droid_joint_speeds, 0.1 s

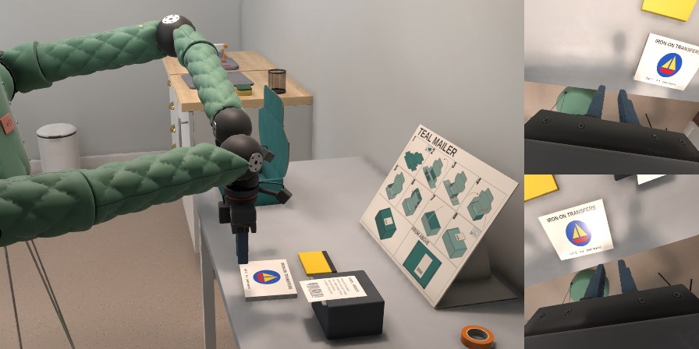R joints 95 79 -97 112 -91 87 -142, 658 -536 110, 0 0 -100, -10 -100 0, 24. L joints 104 -6 -107 83 106 -73 80, 677 -336 110, 0 0 -100, -10 -100 0, 24. Torso joints 595. Base. Camera 461 -1611 700, 20 91 -36, 98 -22 0

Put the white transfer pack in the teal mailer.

[0.00, 0.00, 0.00, 0.00, 0.00, 0.00, 0.00, 0.78, 0.00, 0.00, 0.00, 0.00, 0.00, 0.00, 0.00, 0.78, 0.000, 0.124, -0.118, -0.02]
